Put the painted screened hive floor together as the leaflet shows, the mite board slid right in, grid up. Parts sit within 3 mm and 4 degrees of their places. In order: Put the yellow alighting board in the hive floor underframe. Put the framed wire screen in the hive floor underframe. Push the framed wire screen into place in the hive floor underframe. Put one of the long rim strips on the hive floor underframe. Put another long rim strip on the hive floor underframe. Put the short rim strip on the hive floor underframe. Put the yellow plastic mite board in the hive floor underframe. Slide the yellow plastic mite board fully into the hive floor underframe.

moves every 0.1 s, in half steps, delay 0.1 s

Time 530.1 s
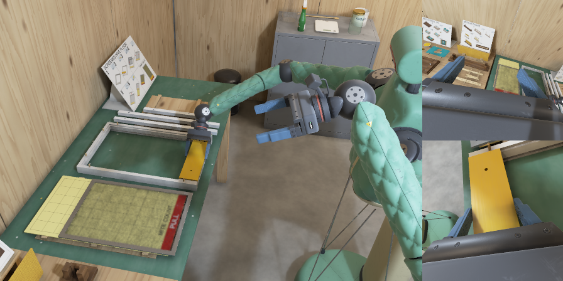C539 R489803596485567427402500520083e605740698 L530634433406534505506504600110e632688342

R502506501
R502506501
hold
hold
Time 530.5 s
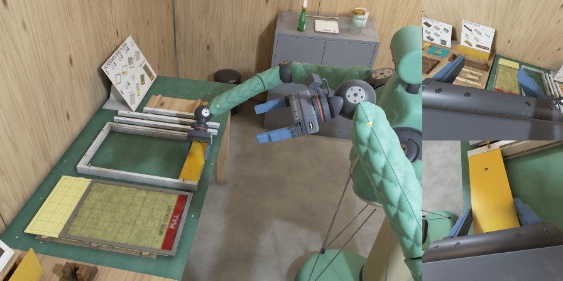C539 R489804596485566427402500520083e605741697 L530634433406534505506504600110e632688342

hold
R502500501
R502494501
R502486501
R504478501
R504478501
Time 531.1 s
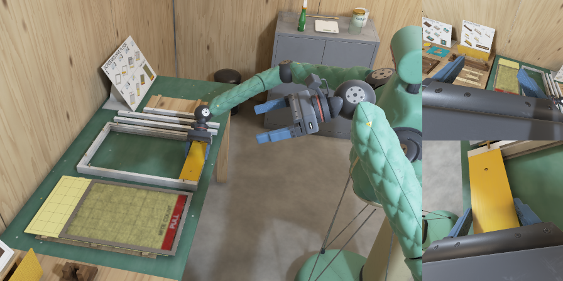C539 R489803596485567427402500520083e605741697 L530634433406535504506504600110e632688342

R502482501
R502488501
hold
hold
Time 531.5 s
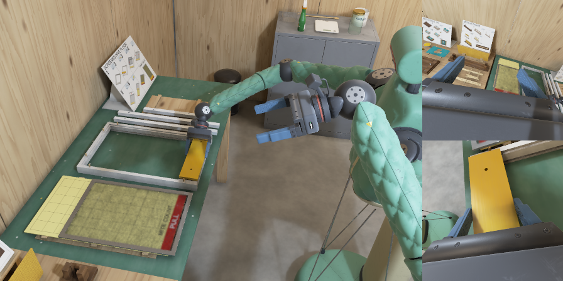C539 R489800596485567427402500520083e605739698 L530634433406534505506504600110e632688342

hold
R500496500
R500498500
R500500500
R502504501
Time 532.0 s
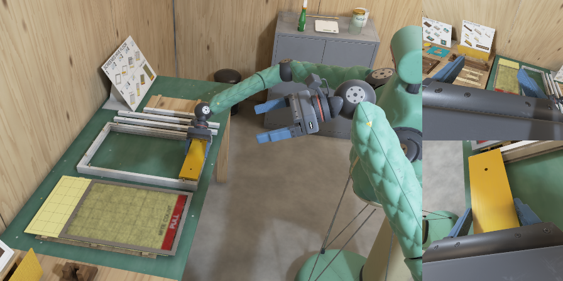C539 R489800596485567427402500520083e605739698 L530634433406534505506504600110e632688342

R502506501
R503508503
R503508503
R502510501
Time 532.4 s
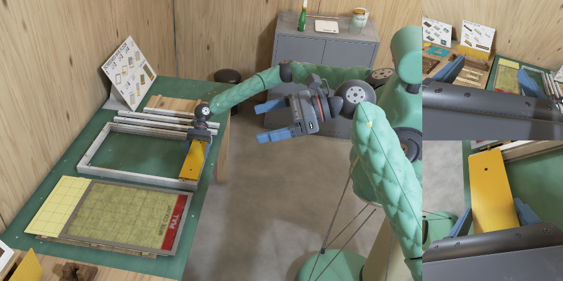C539 R489802596485566427402500520083e605740697 L530634433406534505506504600110e632688342

R502508500
R502506501
R502504501
hold
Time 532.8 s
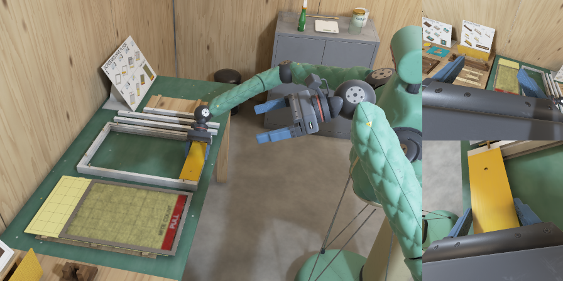C539 R489804596486567427402500520083e605741697 L530634433406534505506504600110e632688342

hold
hold
R502500501
R502494501
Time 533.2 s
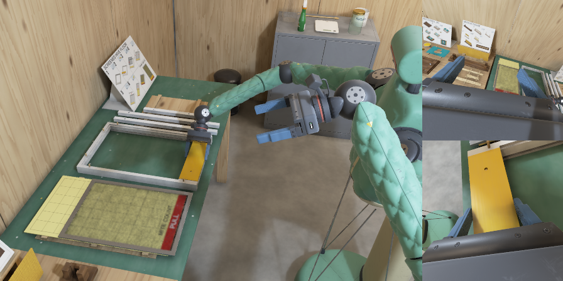C539 R489804596486567427402501520083e605741697 L530634433406534504506504600110e632688342

R502486501
R502478501
R502478501e491486498
R502482501e491490496
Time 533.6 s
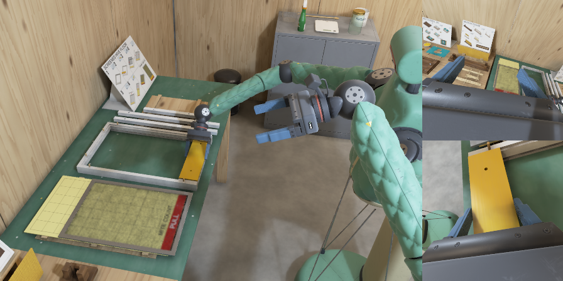C539 R489802596485567427402500520083e605740697 L530634433406535504506504600110e632688342

R502488501
hold
R502496501
hold
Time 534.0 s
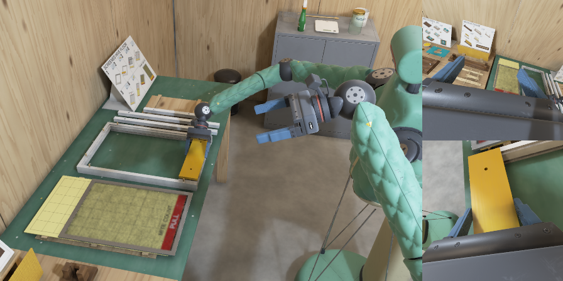C539 R489800596485567427402500520083e605738698 L530634433406534505506504600110e632689342

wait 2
R502498501
R502502501
R502506501
R502506501
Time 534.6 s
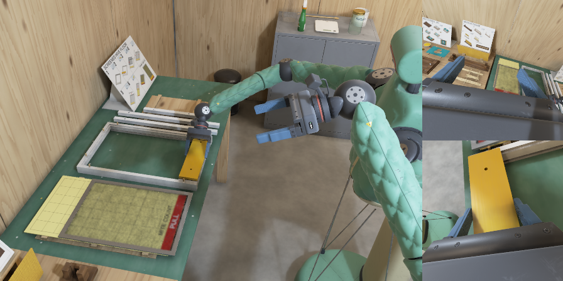C539 R489801596485567427402500520083e605739698 L530634433406534505506504600110e632689342

R502506501
R502506501
R502506501
R502504501
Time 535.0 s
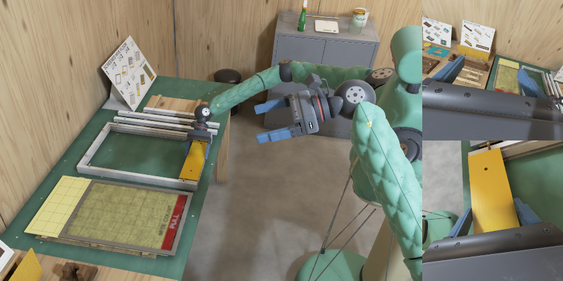C539 R489803596485567427402500520083e605740697 L530634433406534505506504600110e632688342

R502502501
hold
hold
R502498501500500500519
hold
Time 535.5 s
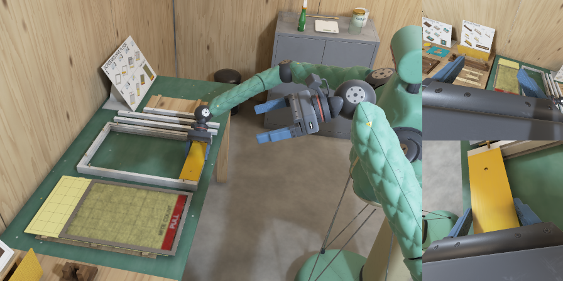C539 R489804596485567427402500520083e605740697 L530634433406534505506504600110e632688342

hold
hold
hold
hold
R502484501
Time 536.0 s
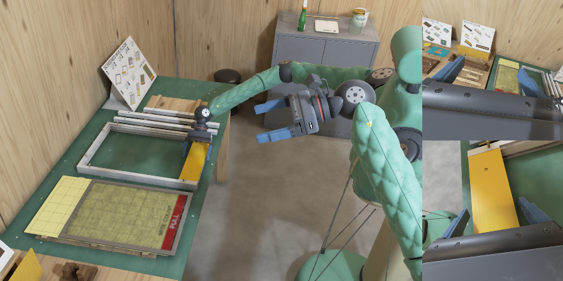C539 R489804596485567427402500520102e605740697 L530634433406534505506504600110e632688342

R502468501 L504498501500500500497
R505448503500502500500
R508434506500506500500 L506498500500500500483
R513442519500514500500
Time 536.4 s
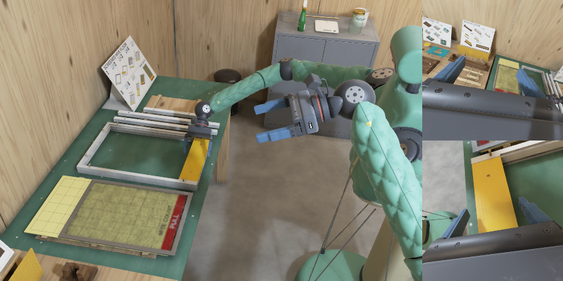C539 R489797597485567427402500521102e606738698 L530634433406535505506504600097e632688342

R520460530502522500495 L506498500500500500487
R525478543501530498500
R531488548501536498491 L504498501500500500486
R532492554501540498500e551464539
